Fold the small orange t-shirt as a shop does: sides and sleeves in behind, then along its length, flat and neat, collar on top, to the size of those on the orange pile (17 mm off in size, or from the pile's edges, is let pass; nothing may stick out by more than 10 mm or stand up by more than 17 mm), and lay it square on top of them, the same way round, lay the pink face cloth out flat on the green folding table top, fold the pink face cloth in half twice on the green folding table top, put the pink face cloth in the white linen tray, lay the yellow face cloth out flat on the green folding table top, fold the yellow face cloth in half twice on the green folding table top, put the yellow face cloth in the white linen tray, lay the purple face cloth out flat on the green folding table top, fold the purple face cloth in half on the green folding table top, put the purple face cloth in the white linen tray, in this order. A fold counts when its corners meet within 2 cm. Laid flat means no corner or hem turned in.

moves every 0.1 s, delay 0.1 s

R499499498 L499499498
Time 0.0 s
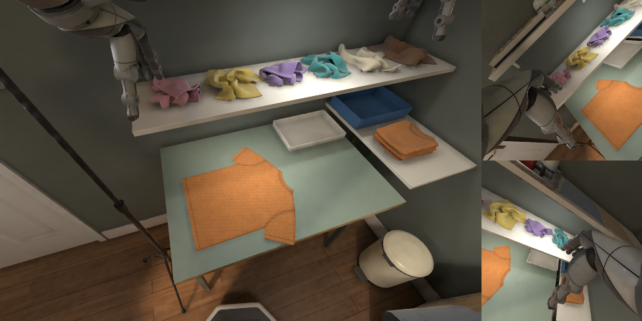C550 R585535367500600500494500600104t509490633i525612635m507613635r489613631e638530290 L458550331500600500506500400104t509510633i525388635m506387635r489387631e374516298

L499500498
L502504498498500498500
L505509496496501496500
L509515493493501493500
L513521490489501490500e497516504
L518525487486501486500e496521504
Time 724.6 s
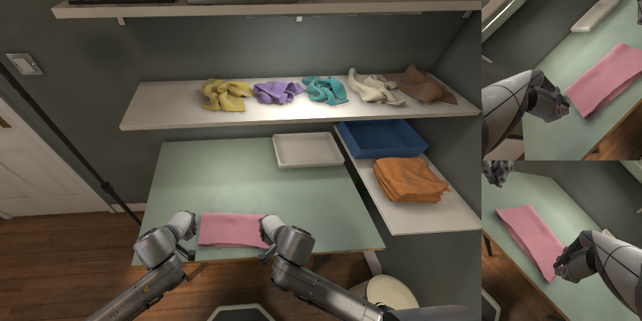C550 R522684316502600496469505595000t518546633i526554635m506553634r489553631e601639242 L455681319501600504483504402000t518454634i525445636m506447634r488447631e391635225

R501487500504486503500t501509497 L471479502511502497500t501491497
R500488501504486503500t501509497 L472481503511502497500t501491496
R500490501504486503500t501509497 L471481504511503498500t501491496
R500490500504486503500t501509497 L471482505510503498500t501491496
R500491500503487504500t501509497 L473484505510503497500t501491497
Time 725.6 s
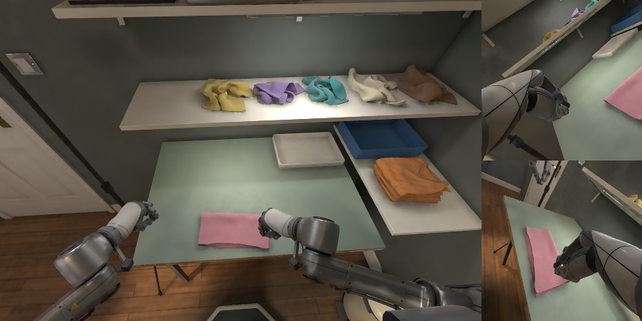C550 R520674317490599509427487567000t518546634i526555635m506553634r489555631e621624254 L425661325512591539475541412000t518454633i525445635m506447634r488445631e372617207

Rt501509497 L500499499t501491497
Rt501509497 Lt501491497
Rt501509497 Lt501491497
R497500501500498500500t500506498i498496499m500501500r500502500 Lt501491497
R489501504500494499500t499496500i500505500m501510501r500510501 Lt501491497
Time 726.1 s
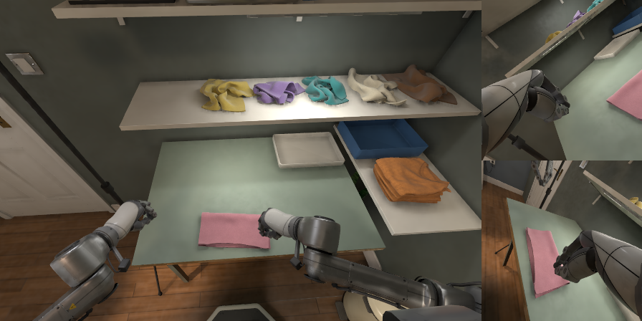C550 R520673317489599509425486565000t518546634i526555635m506553634r489555631e621623254 L424661326512591541475542413000t518454634i525445635m506447634r488445631e372617206

R479502508499490499500t497484500i500515500m501516501r500515500 Lt501491497
R471504510498487498500t497480501i500519500m500519501r500518500 Lt501491496
R467505511499486498500m500514500r500510500 Lt501491496
R466506511499486497500r500506500 Lt501491497
R466506510498486497500 Lt501491497
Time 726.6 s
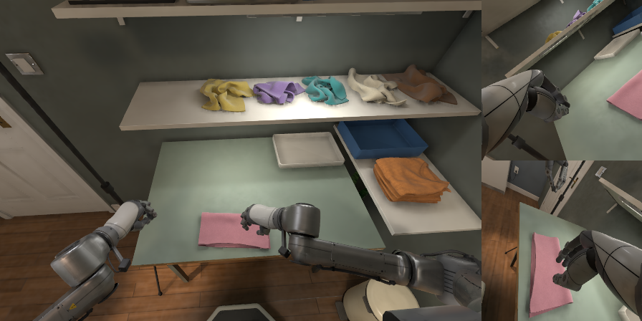C550 R508676321491599505414489550029t515528634i525573636m506573635r489574631e615623272 L424661326511591541475542413000t518454633i525445636m506447634r488445631e372617206

R466507510498486497500 Lt501491497
R466508510499487498500 Lt501491497
R467508509499488498500 Lt501491497
R465508508499489497500 Lt501491497
R462508509499488496500 Lt501491497
